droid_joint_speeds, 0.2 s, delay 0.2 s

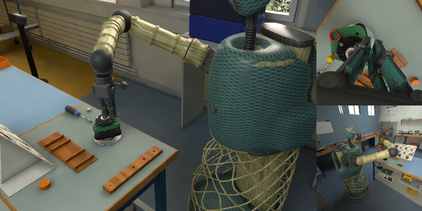R joints 116 37 78 110 -69 -87 -76, 657 -63 160, 0 0 -100, 54 84 0, 8. Torso joints 509. Base. Camera 791 949 805, -28 -80 -53, -94 35 -3

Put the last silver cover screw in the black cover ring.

[0.00, 0.00, 0.00, 0.00, 0.00, 0.01, 0.00, 1.00, 0.000, 0.000, 0.000, 0.00]
